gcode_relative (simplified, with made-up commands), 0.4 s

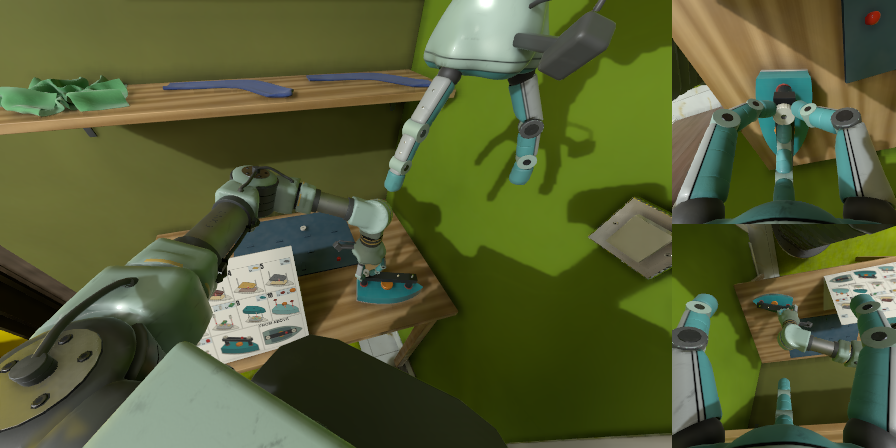R 383 24 587, 0 0 -100, 0 100 0, 142, tips 0 -82 147, 71 41 147, -71 41 147. L 504 120 117, 0 -1 -100, 64 77 -1, 19, tips 0 18 146, 15 -9 146, -16 -9 146. Base. Camera 101 36 719, 65 30 -70, 42 -91 0

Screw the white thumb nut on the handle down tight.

T2 G91 G1 X0.0 Y0.0 Z0.0 A0.2 B-0.2 C-47.8 S4.4
